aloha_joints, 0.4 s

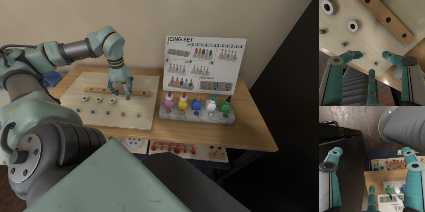R joints 155 48 -138 130 -80 88 123, 334 -253 1122, 0 0 -100, 0 100 0, 142, tips 0 -82 147, 71 41 147, -71 41 147. L joints 119 92 -114 120 -127 116 2, 320 476 976, 0 -1 -100, 98 20 0, 56, tips 0 36 147, 31 -18 146, -32 -18 147. Torso joints 371. Base. Head 41 49. Camera 83 53 1403, 50 43 -75, 65 -76 0
[2.079, 1.605, -1.996, 2.099, -2.213, 2.019, 0.027, 0.40, 0.000, 0.036, 0.147, 0.031, -0.018, 0.146, -0.032, -0.018, 0.147, 2.703, 0.834, -2.401, 2.265, -1.402, 1.530, 2.154, 1.00, 0.000, -0.082, 0.147, 0.071, 0.041, 0.147, -0.071, 0.041, 0.147, 0.371, 0.000, 0.000, 0.000, 0.712, 0.849]

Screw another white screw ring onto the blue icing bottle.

[2.212, 1.799, -2.165, 1.937, -2.365, 2.032, 0.688, 0.40, 0.000, 0.036, 0.147, 0.031, -0.019, 0.146, -0.032, -0.018, 0.147, 2.701, 0.833, -2.401, 2.264, -1.403, 1.529, 2.154, 1.00, 0.000, -0.082, 0.147, 0.071, 0.041, 0.147, -0.071, 0.041, 0.147, 0.371, 0.000, 0.000, 0.000, 0.710, 0.849]
